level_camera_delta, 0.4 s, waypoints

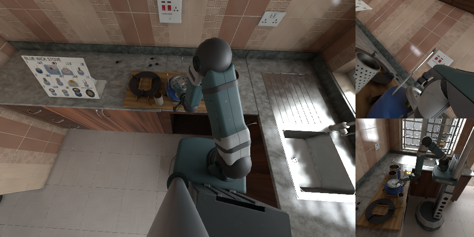R -20 695 509, -21 83 52, -31 -56 77, 46, tips 13 6 125, 15 91 126, 6 43 74. Base. Head 12 67. Camera 831, 0 92 39, 100 0 0

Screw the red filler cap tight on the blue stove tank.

R507481463500498500505t501496500i500499500m500500500 B500500500
